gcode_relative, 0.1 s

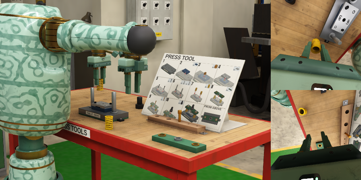R 328 -248 158, -2 0 -100, 97 26 -2, 35. L 365 146 132, 1 0 -100, -92 -40 -1, 31. Base. Camera -397 -1616 439, 47 87 -18, 88 -47 0

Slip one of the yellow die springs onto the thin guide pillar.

T2 G91 G1 X-13.5 Y-9.6 Z14.3 A-0.1 B0.0 C1.9 S21.0
